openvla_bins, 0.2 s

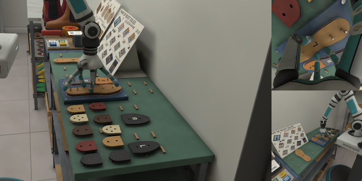R -200 -19 1406, -7 91 41, -33 -41 85, 47, tips 0 -33 148, 111 -36 130, 18 25 147, -16 27 146, -112 -37 129. Base. Camera 641, 8 -90 -42

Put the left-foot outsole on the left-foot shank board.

128 128 128 128 128 128 52 128 114 134 128 128 128 132 140 133 126 139 132 128 128 128 128 128 128
